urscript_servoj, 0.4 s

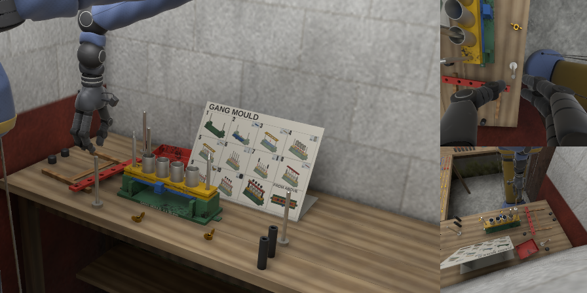R joints 99 25 -120 135 -66 -12 8, 473 -82 214, 0 0 -100, -99 -12 0, 30, tips 0 -27 176, 15 25 178, -15 26 178. Torso joints 886. Base. Camera -564 -1238 860, 76 52 -39, 58 -81 6
servoj([1.7248, 0.4445, -2.0943, 2.3586, -1.1444, -0.2126, 0.1408])
rq_move(205)
set_thumb([0.000, -0.027, 0.176])
set_index([0.015, 0.025, 0.178])
set_middle([-0.015, 0.026, 0.178])
set_torso([0.886])
set_base([0.000, 0.000, 0.0000])

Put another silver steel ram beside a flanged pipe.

servoj([1.7119, 0.4395, -2.0992, 2.3524, -1.1435, -0.2326, 0.1394])
set_thumb([0.000, -0.027, 0.177])
set_index([0.015, 0.026, 0.178])
set_middle([-0.015, 0.025, 0.178])
set_base([0.000, 0.000, 0.0002])
